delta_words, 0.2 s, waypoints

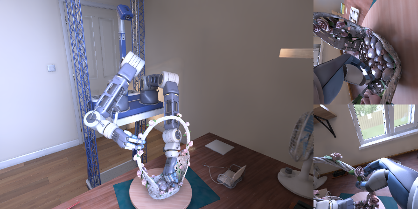R -61 353 623, 88 42 22, 24 -1 -97, 18, tips 12 20 105, 20 47 105, 5 54 105, -9 35 51. L 84 599 682, 44 88 -17, 62 -16 77, 6, tips 13 -26 105, 13 -53 106, 5 -37 62, -8 -34 56. Camera 678, 0 30 95, 100 0 0

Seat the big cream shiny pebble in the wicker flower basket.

R up 1 tipaway 0 close 1t501500500i500500500m500500500r500500500 L left 13 up 23 away 10 open 8t500506500i500495500m500500500r500500500
